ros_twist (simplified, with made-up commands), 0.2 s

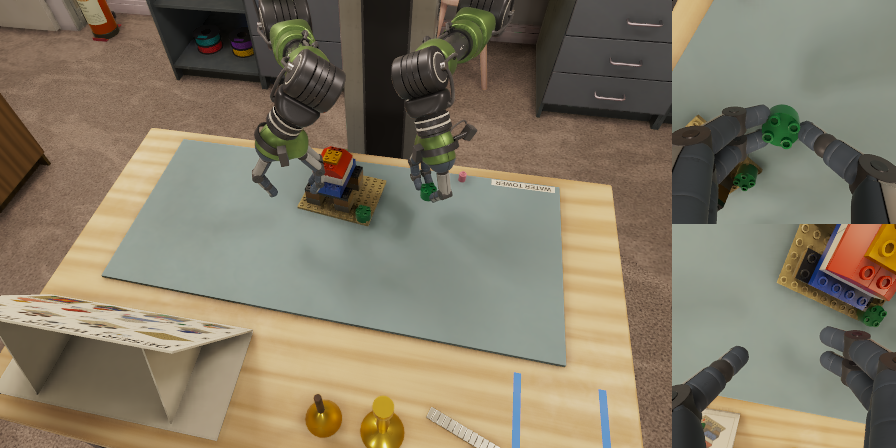R 506 -72 134, -1 3 -100, -39 92 3, 60, tips 0 -39 146, 12 38 147, -12 38 147. L 427 177 91, -3 0 -100, 79 61 -2, 21, tips 0 19 144, 12 -20 146, -12 -19 146. Base. Camera 1065 198 816, -57 -20 -80, -24 97 -6

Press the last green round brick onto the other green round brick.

right_twist: {linear: {x: 0.068, y: -0.207, z: 0.027}, angular: {x: -0.05, y: -0.02, z: 0.00}}
right_gripper: {position: 0.060}
right_thumb: {thumb_x: 0.000, thumb_y: 0.000, thumb_z: 0.000}
right_index: {index_x: 0.000, index_y: 0.000, index_z: 0.000}
right_middle: {middle_x: 0.000, middle_y: 0.000, middle_z: 0.000}
left_twist: {linear: {x: 0.068, y: -0.219, z: -0.009}, angular: {x: 0.00, y: 0.04, z: -0.87}}
left_gripper: {position: 0.006}
left_thumb: {thumb_x: 0.000, thumb_y: 0.000, thumb_z: 0.000}
left_index: {index_x: 0.000, index_y: 0.000, index_z: 0.000}
left_middle: {middle_x: 0.000, middle_y: 0.000, middle_z: 0.000}
cmd_vel: {linear: {x: 0.000, y: 0.000}, angular: {z: 0.00}}
